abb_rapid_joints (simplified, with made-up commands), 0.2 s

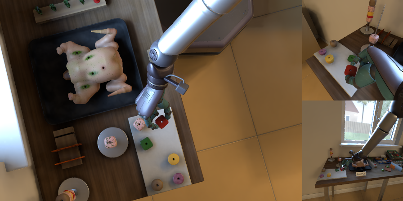R joints -44 59 -27 99 -32 -31 94, 596 291 77, 7 56 -82, 99 -11 0, 17, tips 16 24 124, 15 69 125, 6 44 65, -10 42 58, -22 41 53. Torso joints 788. Camera 667 311 1333, -7 -7 -99, -69 72 0
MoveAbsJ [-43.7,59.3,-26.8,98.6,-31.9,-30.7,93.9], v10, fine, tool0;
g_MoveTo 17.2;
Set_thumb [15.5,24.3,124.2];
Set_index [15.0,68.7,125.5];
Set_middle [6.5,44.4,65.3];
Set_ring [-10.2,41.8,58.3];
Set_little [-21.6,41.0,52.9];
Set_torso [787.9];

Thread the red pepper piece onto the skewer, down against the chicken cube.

MoveAbsJ [-41.0,51.4,-25.6,98.9,-35.6,-21.9,97.9], v300, fine, tool0;
g_MoveTo 2.0;
Set_thumb [16.1,30.1,123.4];
Set_index [16.0,62.5,124.4];
Set_middle [6.5,44.5,65.7];
Set_ring [-10.5,42.3,58.4];
Set_little [-21.4,40.7,53.5];
